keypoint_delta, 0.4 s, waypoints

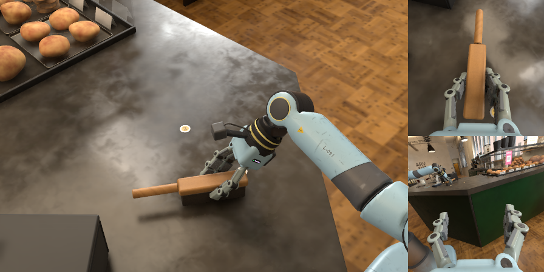R 611 751 1289, -91 7 -41, -40 13 91, 104. L 8 794 626, -60 79 -12, -20 0 98, 36. Camera 826, -1 72 69, 100 1 0

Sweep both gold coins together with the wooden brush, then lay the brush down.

R500500501 L500498501507500465493500535
